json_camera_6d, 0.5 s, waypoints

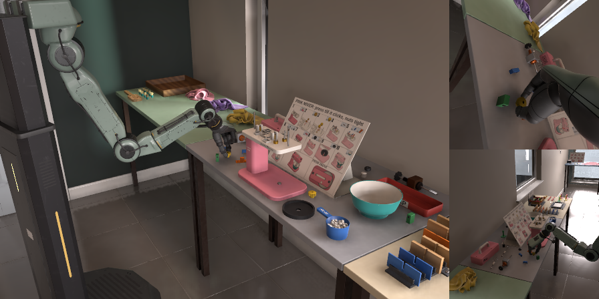R 12 10 1810, 28 92 29, 36 -38 85, 11, tips 20 34 148, 21 75 150, 8 53 77, -13 50 69. Base. Camera 1549, -3 -92 -39
{"arm": {"position": [0.012, 0.010, 1.810], "rotation": [-0.892, 0.134, 0.433, 0.358, -0.378, 0.854], "gripper": 0.011, "thumb": [0.020, 0.034, 0.148], "index": [0.021, 0.075, 0.150], "middle": [0.008, 0.053, 0.077], "ring": [-0.013, 0.050, 0.069]}, "base": [0.000, 0.000, 0.000]}

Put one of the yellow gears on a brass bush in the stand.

{"arm": {"position": [0.013, -0.038, 1.737], "rotation": [-0.874, 0.125, 0.470, 0.396, -0.380, 0.836], "gripper": 0.000, "thumb": [0.021, 0.048, 0.144], "index": [0.023, 0.061, 0.146], "middle": [0.008, 0.054, 0.075], "ring": [-0.013, 0.051, 0.067]}, "base": [0.000, 0.000, 0.000]}
